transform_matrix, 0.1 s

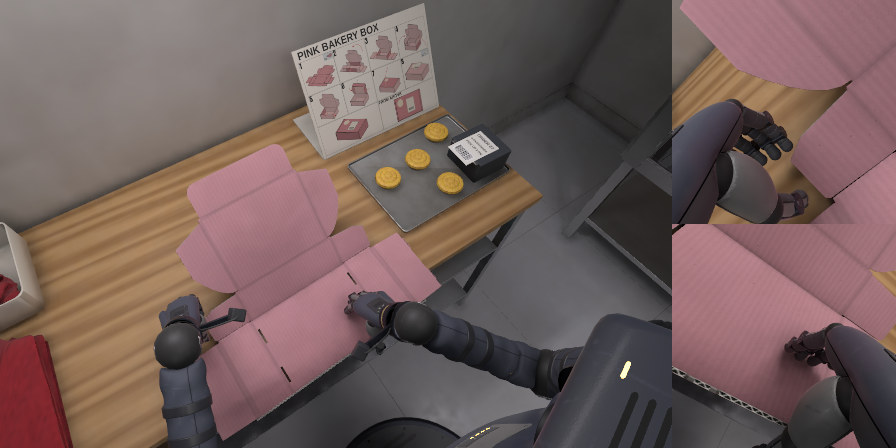R 393 -59 825, -8 8 -99, 100 1 -8, 96, tips 16 -8 122, 21 106 124, 4 106 126, -13 107 121, -28 104 102. L 580 235 858, 0 0 -100, -99 10 0, 39, tips 15 -19 125, 21 -74 125, 4 -74 125, -12 -74 122, -27 -77 109. Base. Camera 173 154 1728, 45 -29 -84, -54 -84 0
right matrix: -0.008 0.996 -0.084 0.393 0.996 0.014 0.083 -0.059 0.084 -0.083 -0.993 0.825; gripper: 0.096; thumb: 0.016 -0.008 0.122; index: 0.021 0.106 0.124; middle: 0.004 0.106 0.126; ring: -0.013 0.107 0.121; little: -0.028 0.104 0.102
left matrix: -0.104 -0.995 0.004 0.580 -0.995 0.104 0.000 0.235 -0.001 -0.004 -1.000 0.858; gripper: 0.039; thumb: 0.015 -0.019 0.125; index: 0.021 -0.074 0.125; middle: 0.004 -0.074 0.125; ring: -0.012 -0.074 0.122; little: -0.027 -0.077 0.109
base: 0.000 0.000 0.000

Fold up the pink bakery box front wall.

right matrix: -0.004 0.994 -0.106 0.395 0.997 0.012 0.080 -0.060 0.081 -0.105 -0.991 0.816; thumb: 0.016 -0.008 0.123; middle: 0.003 0.114 0.125
left matrix: -0.104 -0.995 0.005 0.555 -0.995 0.104 0.001 0.224 -0.001 -0.005 -1.000 0.841; thumb: 0.015 -0.020 0.125; ring: -0.013 -0.074 0.122
